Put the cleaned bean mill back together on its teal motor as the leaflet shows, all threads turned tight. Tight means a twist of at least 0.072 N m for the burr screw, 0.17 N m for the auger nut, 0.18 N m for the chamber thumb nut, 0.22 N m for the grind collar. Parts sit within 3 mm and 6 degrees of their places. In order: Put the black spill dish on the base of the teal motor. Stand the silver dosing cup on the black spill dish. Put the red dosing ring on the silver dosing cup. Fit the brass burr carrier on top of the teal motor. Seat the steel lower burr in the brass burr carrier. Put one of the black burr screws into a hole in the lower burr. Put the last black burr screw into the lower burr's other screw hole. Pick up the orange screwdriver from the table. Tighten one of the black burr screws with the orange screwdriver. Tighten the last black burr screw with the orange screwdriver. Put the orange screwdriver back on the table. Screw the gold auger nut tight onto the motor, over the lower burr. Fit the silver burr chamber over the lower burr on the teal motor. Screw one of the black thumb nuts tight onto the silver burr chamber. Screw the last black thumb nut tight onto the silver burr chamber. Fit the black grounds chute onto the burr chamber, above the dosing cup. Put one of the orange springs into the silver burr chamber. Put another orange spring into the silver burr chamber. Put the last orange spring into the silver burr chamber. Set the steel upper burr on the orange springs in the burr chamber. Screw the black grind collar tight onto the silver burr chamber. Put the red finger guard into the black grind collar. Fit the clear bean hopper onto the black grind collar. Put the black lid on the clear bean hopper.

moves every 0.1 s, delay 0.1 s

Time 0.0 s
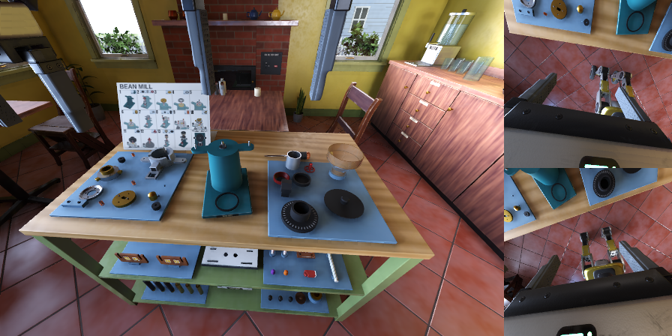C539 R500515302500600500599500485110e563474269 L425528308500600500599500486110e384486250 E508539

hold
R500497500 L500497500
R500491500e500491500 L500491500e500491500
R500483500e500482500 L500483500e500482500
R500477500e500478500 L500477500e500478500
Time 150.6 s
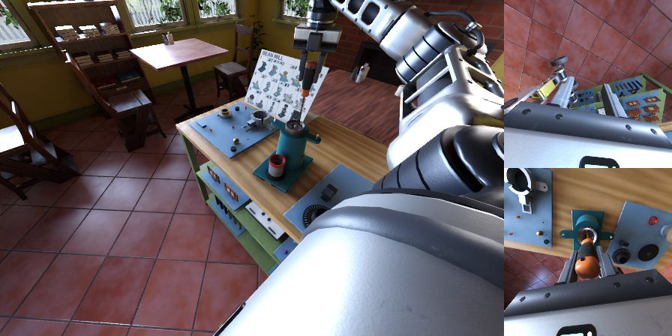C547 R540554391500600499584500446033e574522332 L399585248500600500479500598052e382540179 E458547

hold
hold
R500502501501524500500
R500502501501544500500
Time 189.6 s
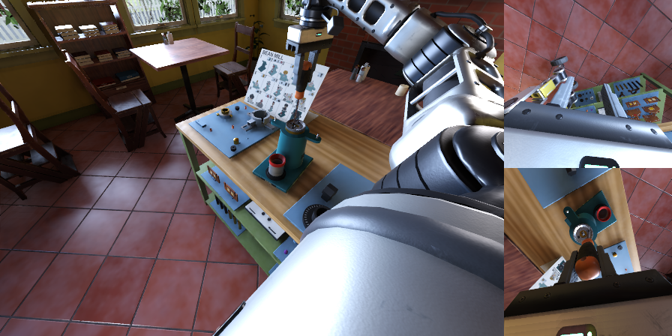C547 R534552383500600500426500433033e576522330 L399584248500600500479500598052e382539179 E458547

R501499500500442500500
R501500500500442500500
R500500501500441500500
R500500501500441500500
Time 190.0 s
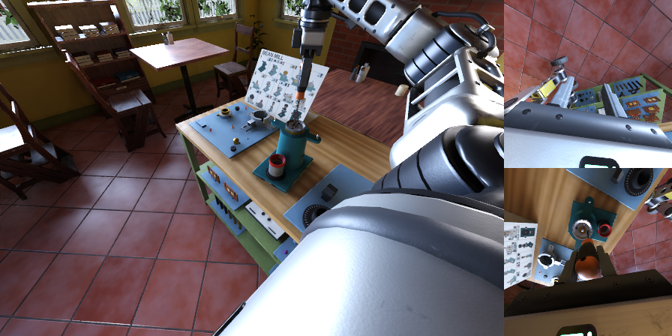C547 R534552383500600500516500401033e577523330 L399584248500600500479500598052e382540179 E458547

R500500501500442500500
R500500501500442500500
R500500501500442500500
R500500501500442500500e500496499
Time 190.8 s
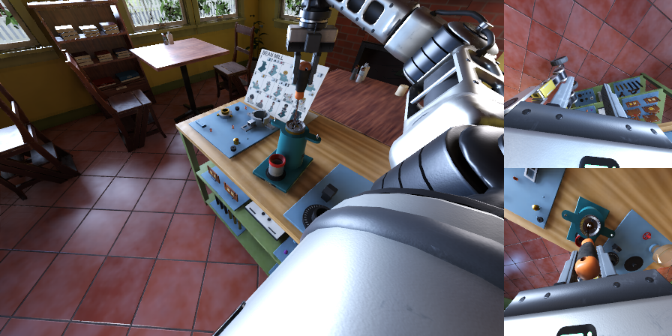C547 R534553384500600500600500499033e576522330 L399584248500600500479500598052e382540179 E458547

R501505500500542500500
R501504501500533500500
hold
hold
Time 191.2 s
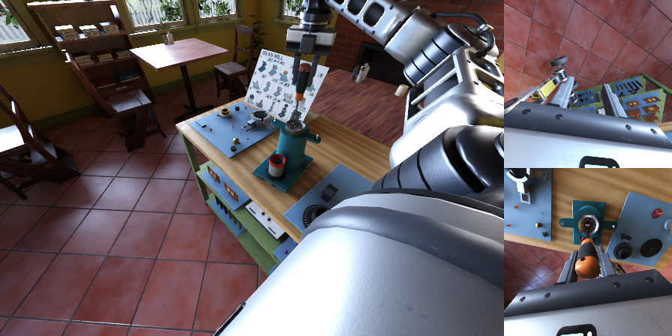C547 R534553383499600500591500458033e576522330 L399584248500600500479500598052e382540179 E458547

hold
R501503500500524499500
R501502500500544499500
R501502500500533499500
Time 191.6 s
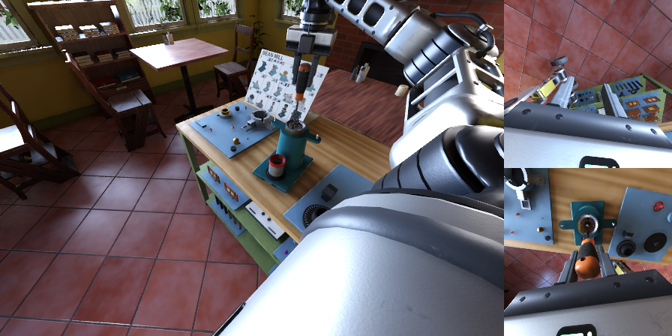C547 R534553383500600500579500439033e576523330 L399584248500600500479500598052e382540179 E458547

hold
hold
hold
R501502500500524500500
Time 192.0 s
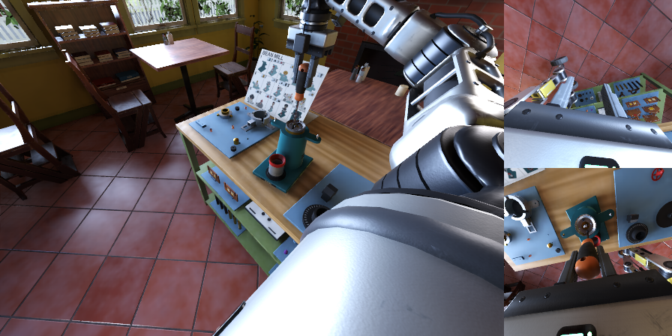C547 R534553383500600500566500425033e577523330 L399584248500600500479500598052e382540179 E458547

R501502500500544500500
R501502500500533499500
hold
hold
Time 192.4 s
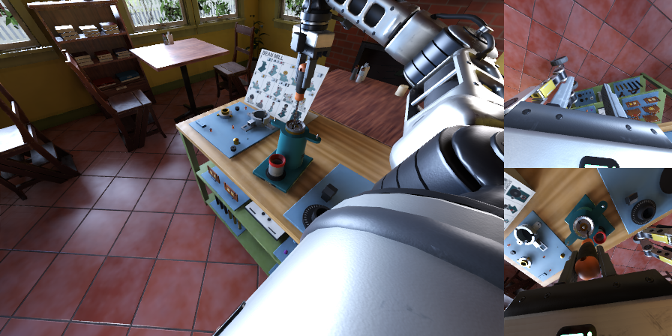C547 R534553383499600500530500405033e577523330 L399584248500600500479500598052e382540179 E458547

hold
R501502500500524499500
R501502500500544499500
R501502500500533499500
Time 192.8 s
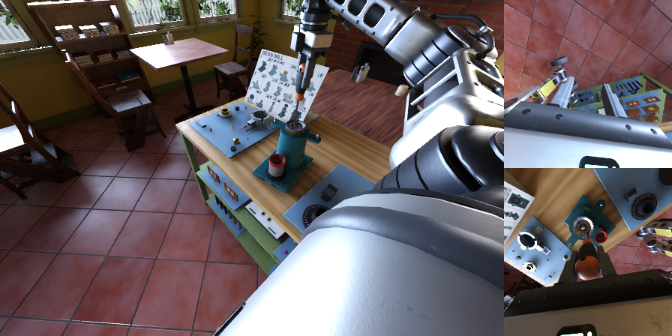C547 R534553383500600500507500400033e577523330 L399584248500600500479500598052e382540179 E458547

hold
hold
hold
R501501500500524499500
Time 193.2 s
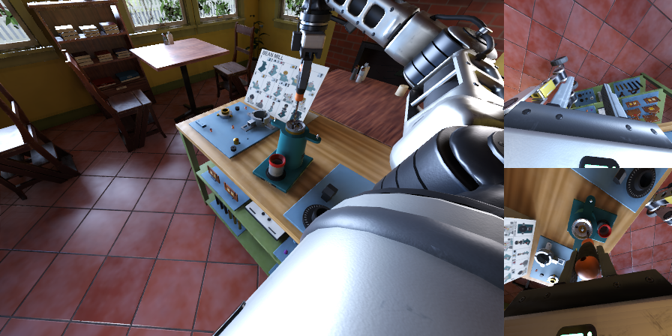C547 R534553383499600500488500401033e577523330 L399584248500600500479500598052e382540179 E458547

R501501499500543499500
R501501499500532499500
R501501500500513499500
Re500496499
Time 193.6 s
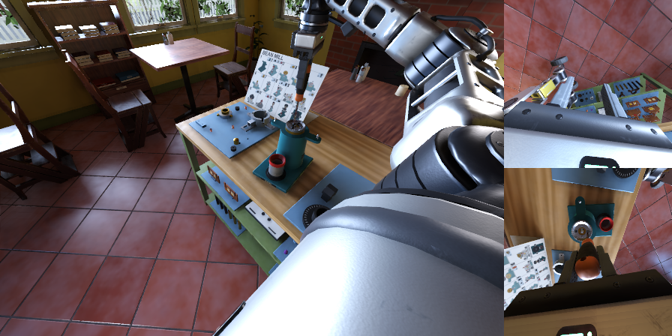C547 R534553383499600501449500414033e577523330 L399584248500600500479500598052e382540179 E458547

hold
hold
hold
R500501500499524499500
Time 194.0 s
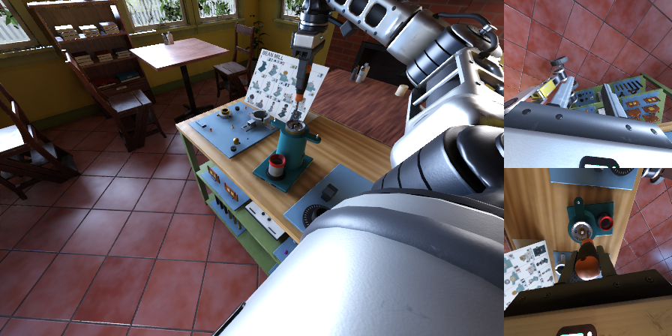C547 R534554383499600501449500414033e577522330 L399584248500600500479500598052e382540179 E458547

R500502500499543499500
R500502500499533499500
hold
hold
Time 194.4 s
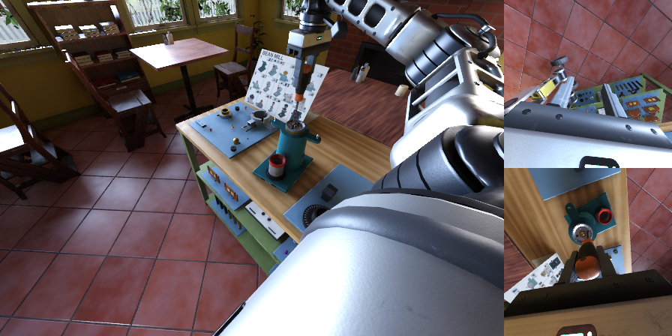C547 R534554383500600501419500441033e577523330 L399584248500600500479500598052e382540179 E458547

hold
R501501500500494499500
R501501500500488499500
R501501500500490499500
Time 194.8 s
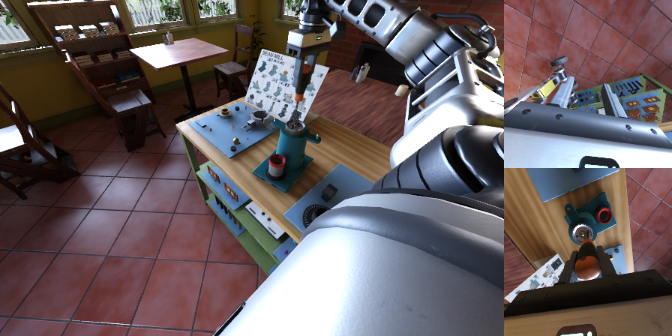C547 R534553383499600501422500437033e577523330 L399584248500600500479500598052e382540179 E458547

hold
hold
R500495500 L512500517502496490500
R498488500 L524499535505492478500
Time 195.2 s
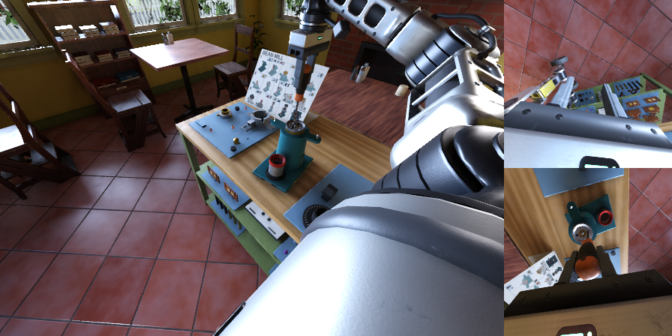C547 R534553383500600501426500433033e577523330 L401584251506600501477500597052e382540181 E458547

R485482504500501500500 L533498548509488470500
R471481507500504500500 L537497555513485466500
R458492510500506500500 L539496560515485465500e505523520
R452509512500507500500 L539494562517485465500e507525517
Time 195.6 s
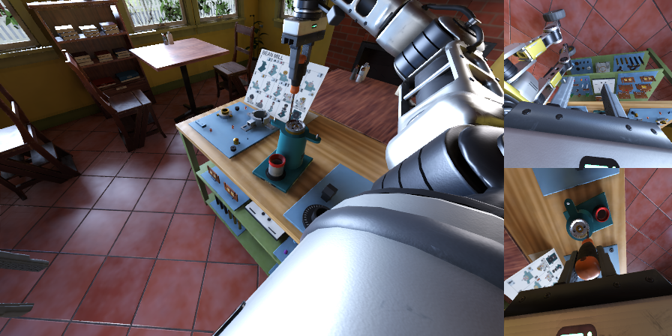C547 R523547386500600500423500437033e566519335 L417583274549584522458500591052e383549191 E458547

R461532510500509500500 L537492562519484466500e512533515
R471547504500511500500 L535491562521484467500
R471545490501515501500 L535490561524484469500
R465534476501519501500 L532490559525485471500
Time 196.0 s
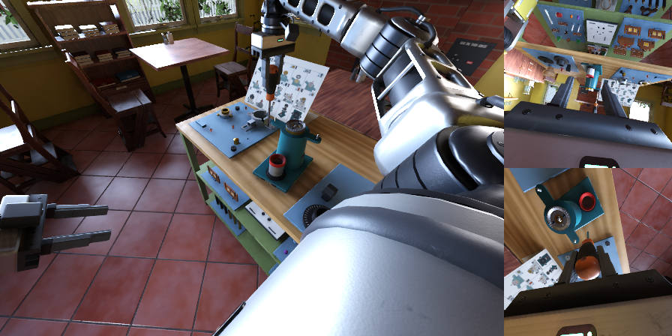C547 R509561387501600500415500448033e559524338 L431580297571547552441501581052e390565198 E458547

R461518464500523500500e495504501 L525492550522487475500
R459506458499525500500 L519494538517489481500
R458500455500525500500 L510496521510493490500
R458499454500525500500 L503498507504497497500
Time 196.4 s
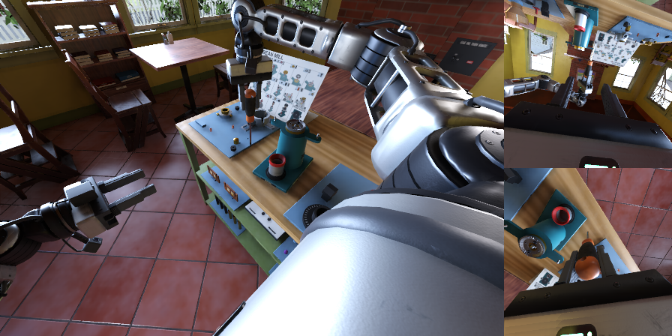C547 R489568369501600501401501485033e554525340 L441576317569504572428501569052e404581205 E458547

R458499454500525501500
R458500454499526501500
R459500455499526500500
R459500455500525500500
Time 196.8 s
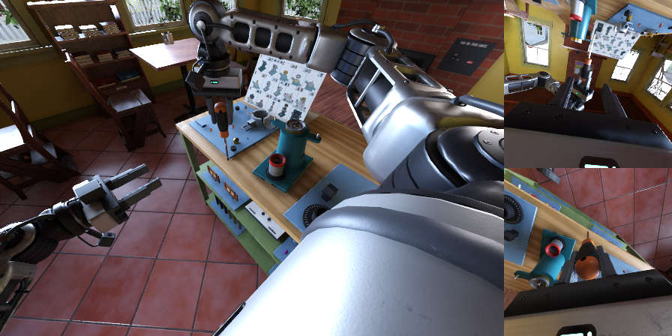C547 R471568349500600500403500523033e541525341 L441576317569504573427500569052e404581205 E458547

R459500455500525500500e460494499
R460500456500525500500e460495497 Le500499499
R466499463500521501500e465498496
R474499471499516501500e471498495
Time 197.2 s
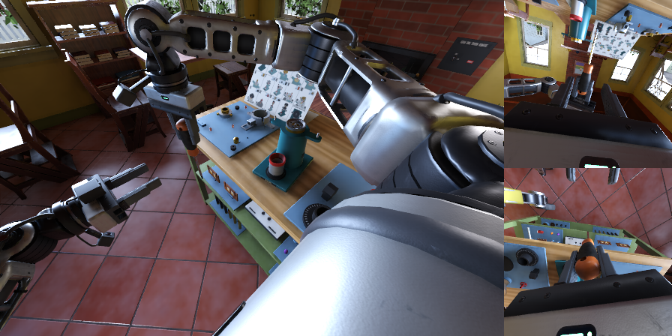C547 R455568332501600501415500552033e524523340 L441576317569504573427500569052e405581205 E458547

R486500485499510500500
R495500496
hold
hold
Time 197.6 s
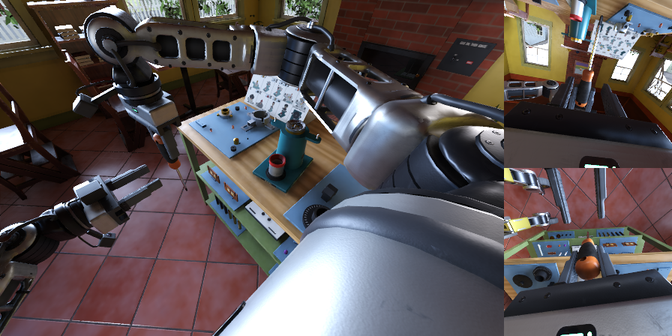C547 R450568326500600500422500562033e520523340 L441577317569504573427500569052e404581205 E458547

R500500500 L508501508
L516501516
L520501520
L519501519
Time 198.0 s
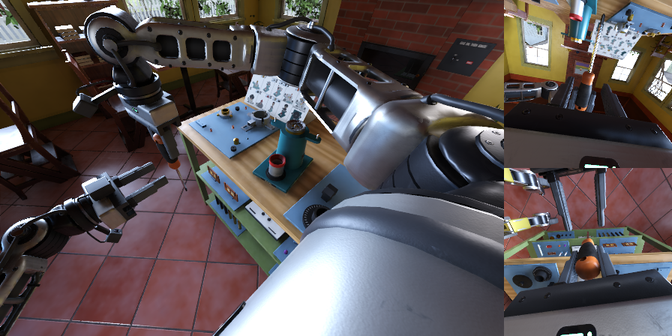C547 R450568326500600500422500562033e520523340 L447577323569504573427500569052e407582211 E458547

L517501518
L514501515500500500462
L508501508
hold
